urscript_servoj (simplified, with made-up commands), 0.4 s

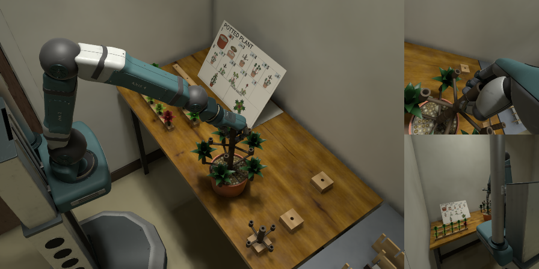R joints 22 7 117 17 12, 546 -177 1045, 9 10 -99, 85 -53 2, 12, tips 15 32 123, 24 58 125, 6 60 125. Torso joints 598. Base. Camera 104 -806 1976, 29 56 -77, 88 -47 0
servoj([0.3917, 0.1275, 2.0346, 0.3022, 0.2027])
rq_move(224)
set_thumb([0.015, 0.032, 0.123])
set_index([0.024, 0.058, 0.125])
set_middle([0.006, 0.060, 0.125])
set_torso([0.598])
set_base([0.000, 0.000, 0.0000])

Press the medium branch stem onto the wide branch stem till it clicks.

servoj([0.3893, 0.1206, 2.0226, 0.3291, 0.2054])
rq_move(254)
set_thumb([0.017, 0.051, 0.117])
set_index([0.022, 0.049, 0.121])
set_middle([0.006, 0.049, 0.120])
set_base([0.000, 0.000, 0.0003])
